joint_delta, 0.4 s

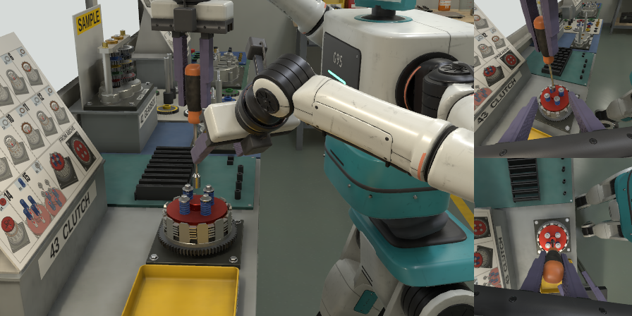R joints 126 5 -97 77 -54 95 6, 413 28 283, 0 0 -100, -91 41 0, 29. L joints 85 80 -72 130 -59 53 -29, 384 131 223, 22 -77 -60, -96 -28 0, 65. Torso joints 356. Base. Camera 484 970 549, -14 -92 -37, -99 15 0

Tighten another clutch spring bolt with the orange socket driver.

R462516562527455535115471
